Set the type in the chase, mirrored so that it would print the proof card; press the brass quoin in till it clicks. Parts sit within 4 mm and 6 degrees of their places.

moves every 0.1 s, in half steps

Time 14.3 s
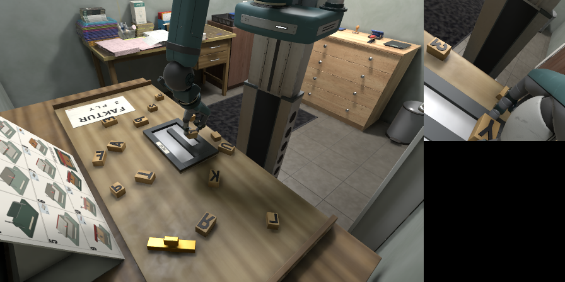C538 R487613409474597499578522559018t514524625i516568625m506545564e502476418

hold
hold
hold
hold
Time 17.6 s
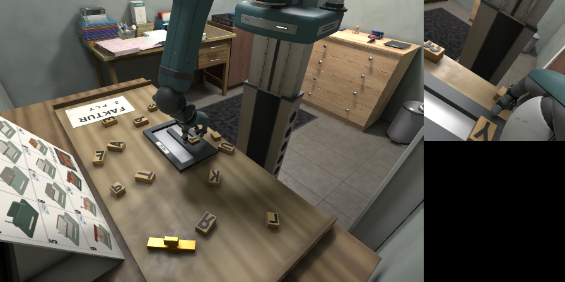C538 R489618408484597516580503560033t515513625i515579626m506543569e502490414

R515466474494514523500t500501500m500500504
R527480460491522535500m500500503
R532490449487530540500
R533494448484534538500
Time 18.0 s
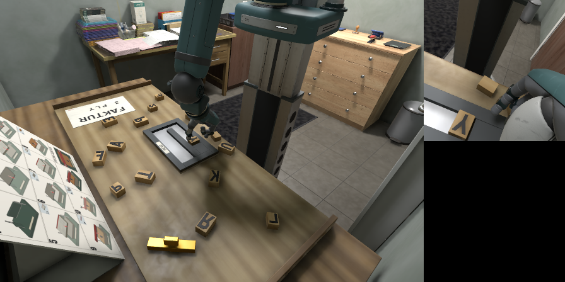C538 R494613400464592514585526547033t515514624i515580626m506543574e510480412

R531494448483536535500
R529494447482538529500
R530496445482542526500
R530498445481544524500
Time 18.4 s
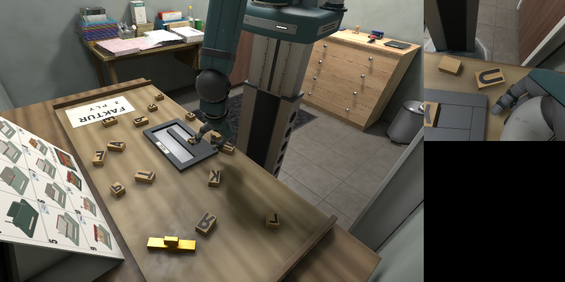C538 R501611388448584516585550517032t515514625i515580626m506543574e520475409

R531498444482546519500
R531496444481548516500
R531496444478548514500
R530498445472548512500
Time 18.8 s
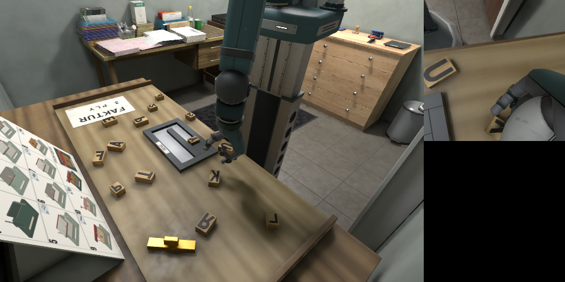C538 R507610377444580523579560484032t515514625i515580626m506543574e526474406

R532498449467548509500
R532498454464546507500
R531496455459542503500
R532498461453538502500
